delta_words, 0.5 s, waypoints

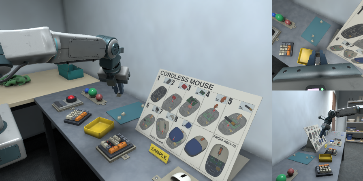R -73 303 744, 12 88 46, 97 0 -26, 13. Camera 505, 0 38 93, 100 1 0

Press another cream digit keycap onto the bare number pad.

R right 6 down 36 near 68 ccw 33 close 1
